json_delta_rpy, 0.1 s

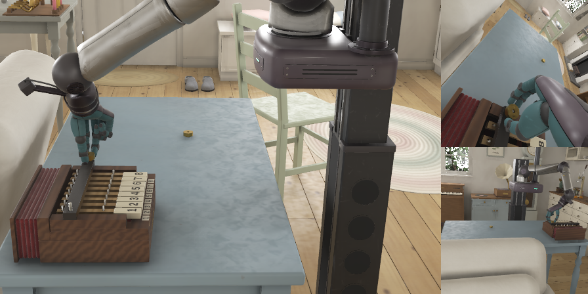R 514 117 904, 0 0 -100, -12 -99 0, 24, tips 14 26 124, 24 65 125, 6 66 125, -10 43 56, -22 42 51. Base. Camera 296 1425 1431, -4 -93 -36, -100 4 2

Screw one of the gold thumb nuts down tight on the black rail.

{"arm": {"position": {"x": -0.4, "y": -0.4, "z": 0.0}, "rotation": {"roll": 0.1, "pitch": -0.1, "yaw": 11.0}, "grip": 0.30}}
